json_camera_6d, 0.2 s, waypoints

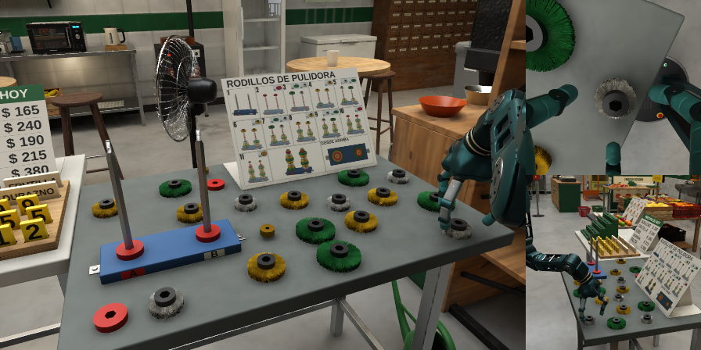R 403 80 766, 1 90 43, 16 42 -89, 88, tips 0 -52 153, 45 26 153, -45 26 153. Base. Camera 452, -2 -91 -42
{"arm": {"position": [0.403, 0.080, 0.766], "rotation": [0.988, -0.077, 0.136, 0.156, 0.419, -0.894], "gripper": 0.088, "thumb": [0.000, -0.052, 0.153], "index": [0.045, 0.026, 0.153], "middle": [-0.045, 0.026, 0.153]}, "base": [0.000, 0.000, 0.000]}

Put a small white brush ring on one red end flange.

{"arm": {"position": [0.407, 0.081, 0.766], "rotation": [0.989, -0.079, 0.126, 0.147, 0.414, -0.898], "gripper": 0.088, "thumb": [0.000, -0.053, 0.153], "index": [0.045, 0.027, 0.153], "middle": [-0.046, 0.027, 0.153]}, "base": [0.000, 0.000, 0.000]}
